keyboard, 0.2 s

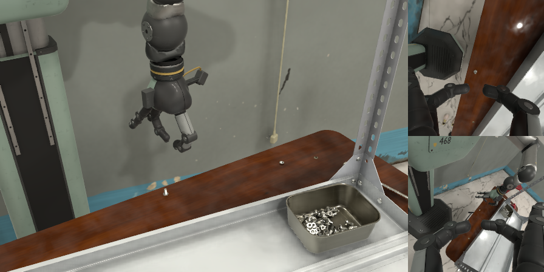R -410 159 551, 60 56 57, 80 -51 -33, 15, tips 0 -18 129, 23 98 133, 0 15 130, -23 98 133. L -64 458 680, 1 100 -2, 66 -2 -75, 20, tips 0 20 129, 23 -102 130, 0 -18 131, -23 -102 130. Camera 1313, 0 54 84, 100 0 0

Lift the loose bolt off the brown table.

R> d1 f9 w5 i8 e1 l4 L> a6 f26 s7 i1 q5
